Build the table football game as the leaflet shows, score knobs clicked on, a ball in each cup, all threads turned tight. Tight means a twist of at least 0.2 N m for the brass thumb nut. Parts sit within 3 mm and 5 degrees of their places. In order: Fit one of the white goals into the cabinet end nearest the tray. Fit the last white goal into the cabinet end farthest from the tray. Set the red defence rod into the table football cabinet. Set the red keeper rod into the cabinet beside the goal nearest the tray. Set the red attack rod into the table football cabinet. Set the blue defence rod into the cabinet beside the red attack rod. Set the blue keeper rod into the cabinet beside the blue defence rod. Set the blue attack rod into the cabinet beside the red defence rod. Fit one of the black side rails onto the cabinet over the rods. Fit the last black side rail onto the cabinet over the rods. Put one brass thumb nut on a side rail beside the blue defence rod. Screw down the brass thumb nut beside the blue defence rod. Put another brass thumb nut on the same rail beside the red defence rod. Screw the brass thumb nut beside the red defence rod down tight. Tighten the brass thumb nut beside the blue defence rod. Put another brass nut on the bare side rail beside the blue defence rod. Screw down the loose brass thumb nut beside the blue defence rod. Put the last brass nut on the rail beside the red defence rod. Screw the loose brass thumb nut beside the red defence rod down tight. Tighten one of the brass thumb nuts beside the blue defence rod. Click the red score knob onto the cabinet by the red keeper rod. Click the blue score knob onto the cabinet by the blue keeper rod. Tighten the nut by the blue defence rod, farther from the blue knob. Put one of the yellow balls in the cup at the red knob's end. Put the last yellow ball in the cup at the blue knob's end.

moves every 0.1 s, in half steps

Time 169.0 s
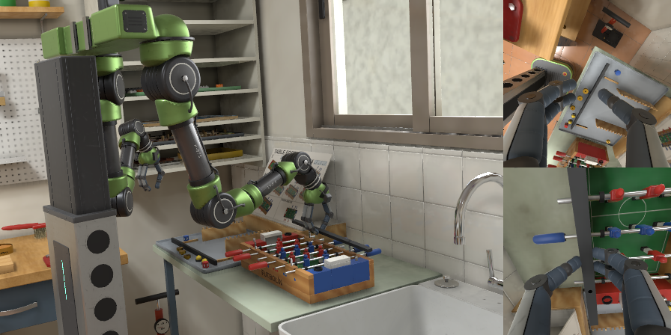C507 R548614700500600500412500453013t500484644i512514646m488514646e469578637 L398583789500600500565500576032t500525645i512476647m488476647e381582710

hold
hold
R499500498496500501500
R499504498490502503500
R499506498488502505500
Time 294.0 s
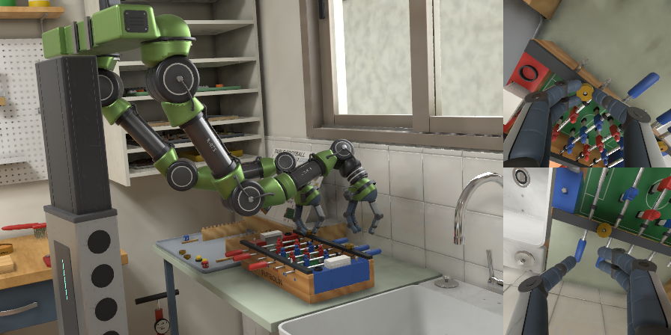C507 R579607665500600500423500563031t500475646i512524646m488524647e489571639 L542617712503600498588497452014t500516644i512484646m488486646e438563712

L497498500500498500500m500521491
hold
hold
hold
hold
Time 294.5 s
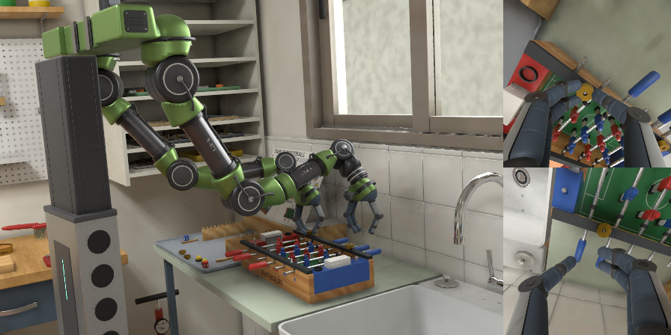C507 R578607665500600500423500563031t500475646i512524646m488524647e489571639 L542617712502600498588497453013t500515644i512484646m488486646e438563712

hold
L496498501499510498500
L496498501499518498500t500475487
hold
L496498501500510500500
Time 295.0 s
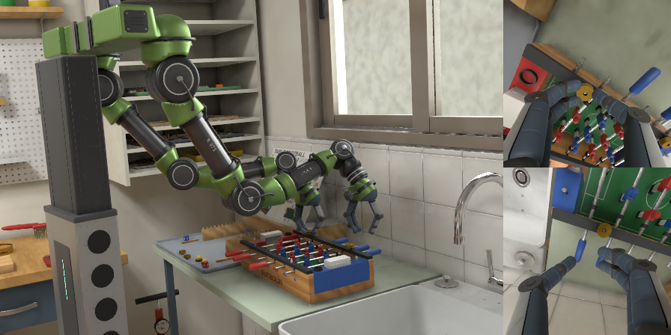C507 R579607665500600500423500563031t500475646i512524646m488524647e489571639 L542617712503600498585497448014t500516644i512484646m488486646e439562713

hold
hold
hold
hold
hold
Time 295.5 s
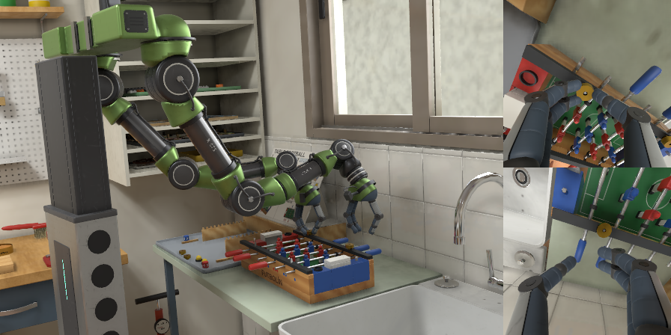C507 R579607665500600500423500563031t500475646i512524646m488524647e489571639 L542617712502600498585497447014t500516644i512484646m488486646e439562713

hold
hold
hold
hold
hold
